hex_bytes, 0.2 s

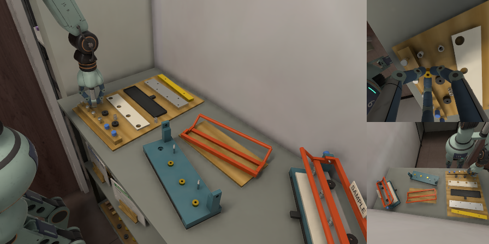R -340 563 810, -6 100 1, 98 6 -18, 11, tips 0 -13 146, 12 6 146, -13 7 146. Base. Camera 614, 2 63 78, 100 -3 0

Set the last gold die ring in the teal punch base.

71389B6998027F36E1FFF800800800800800800800800800800800800
